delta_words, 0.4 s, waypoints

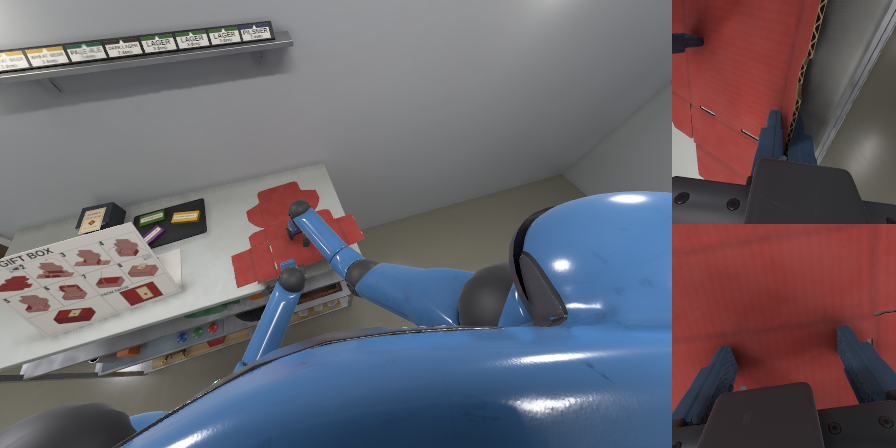R -142 828 481, -10 98 20, 90 0 43, 94. L -169 811 304, -20 86 46, 34 50 -79, 7. Base. Head -17 58. Camera 846, 0 85 53, 100 0 0

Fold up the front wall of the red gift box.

R right 15 up 21 away 5 tipnear 2 tipleft 1 close 40 L down 1 tipaway 0 close 7 B500500500
